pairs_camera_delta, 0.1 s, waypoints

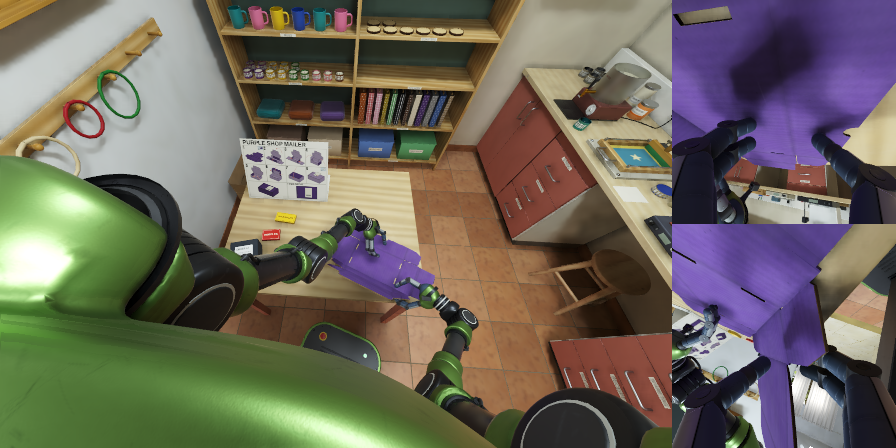R 247 271 895, -83 2 55, -3 100 -8, 30, tips 0 -23 144, 12 24 146, -12 24 146. L 203 112 1035, 43 77 47, 62 -63 47, 60, tips 0 39 145, 12 -38 146, -12 -38 147. Base. Camera 1771, 0 -51 -86

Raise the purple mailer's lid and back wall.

R: position x=-28 y=-27 z=+1 rotation rx=+6.5 ry=-0.7 rz=-3.3 grip=+13 thumb thumb_x=+0 thumb_y=-8 thumb_z=+2 index index_x=+0 index_y=+5 index_z=+1 middle middle_x=+0 middle_y=+5 middle_z=+1 | L: position x=-3 y=+13 z=+11 rotation rx=+0.1 ry=-0.1 rz=+0.6 grip=+7 thumb thumb_x=+0 thumb_y=+10 thumb_z=+2 index index_x=+0 index_y=+7 index_z=+1 middle middle_x=+0 middle_y=+0 middle_z=-1 | base forward=+0 left=+0 turn_left=+0.0
